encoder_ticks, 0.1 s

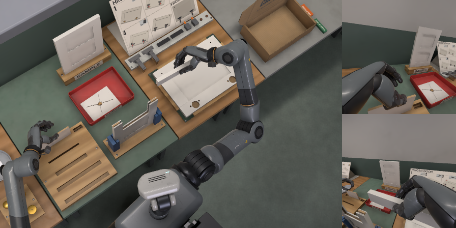R joints -17 68 60 98 -72 92 -164, 381 -439 360, 10 61 -78, 99 -12 4, 8, tips 17 33 123, 25 58 124, 6 57 124, -13 56 120. L joints 34 51 -26 97 -99 50 -148, 587 55 164, -8 -69 -72, -98 17 -6, 30, tips 17 -23 124, 26 -70 125, 6 -70 125, -15 -71 121. Torso joints 565. Base. Camera -44 216 1929, 19 -30 -94, -70 -71 8
1856,2819,2729,3161,1226,3098,184,8,17,33,123,25,58,124,6,57,124,-13,56,120,2437,2632,1755,3156,926,2617,366,30,17,-23,124,26,-70,125,6,-70,125,-15,-71,121,565,0,0,2048

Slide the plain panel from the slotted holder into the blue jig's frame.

1856,2820,2729,3161,1226,3098,184,0,21,66,108,23,38,114,6,42,115,-13,52,119,2414,2647,1770,3160,951,2614,337,30,17,-23,123,26,-70,125,6,-70,125,-15,-71,121,565,0,0,2048
